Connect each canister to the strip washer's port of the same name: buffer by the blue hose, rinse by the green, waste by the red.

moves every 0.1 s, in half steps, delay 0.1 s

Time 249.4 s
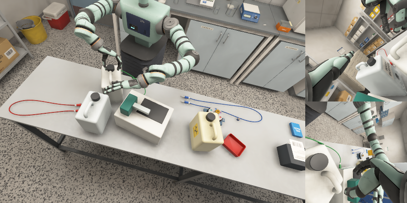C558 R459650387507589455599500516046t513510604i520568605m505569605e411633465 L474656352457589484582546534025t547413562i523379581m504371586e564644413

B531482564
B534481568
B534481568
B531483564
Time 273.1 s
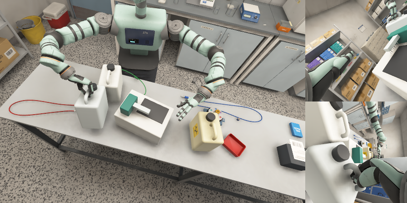C558 R433657347507587450599500513000t514544600i520547604m505539601e378643426 L548657332469589467558545567025t547413562i523379581m504371586e603644430

R497490508
R497490508
hold
hold
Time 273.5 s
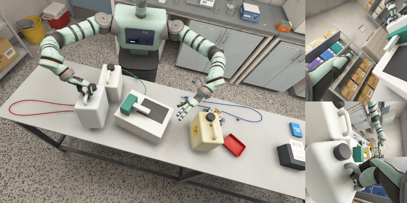C558 R432659346507587450599500513000t514544600i520547604m505539601e378644426 L549657332469589467558545567025t547413562i523379581m504371586e603644430

hold
R503488510
R503492508
R505496507
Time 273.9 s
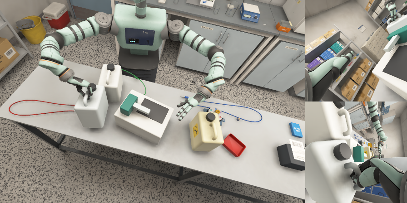C558 R432660346507587450599500513000t514544600i520546604m505539601e378644426 L549657332469589467558545567025t547413562i523379581m504371586e602644430

R506498505
R506496501
R506494497
R505490493
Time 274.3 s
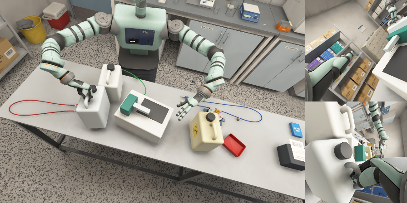C558 R433663345507587451599500514000t515544600i520547604m505540601e379646425 L548657333469589467558545567025t547413562i523379581m504371586e602644430

R505490491
R503490490
R503490490
R503490492
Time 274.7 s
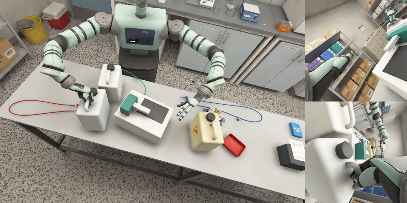C558 R434664341507587451599500514000t515544600i520547604m505540601e382646422 L549657333469589467558545567025t547413562i523379581m504371586e602644430

R503490494
R502488498
R502486500
hold
